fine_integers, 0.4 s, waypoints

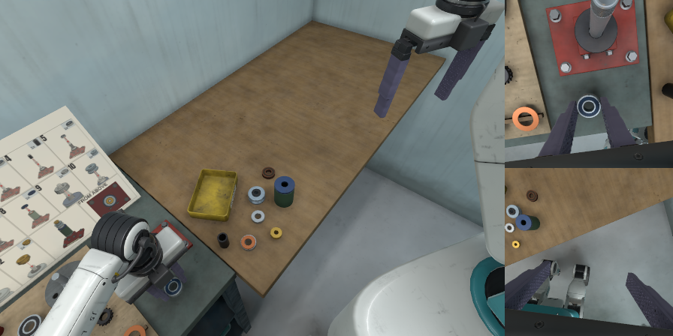R 410 -161 316, 0 0 -100, 0 -100 0, 128. L 324 395 41, 0 0 -100, 50 -87 0, 39. Base. Camera 95 249 658, 61 -16 -78, -31 -95 -6
40959,-16090,31649,-31407,4,-5,12800,32382,39485,4136,30346,8048,42,3884,0,0,0

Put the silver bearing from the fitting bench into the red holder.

40958,-16100,31649,-31405,4,-7,12800,36282,40583,19369,30376,8069,-22,36,-9,-2,-1
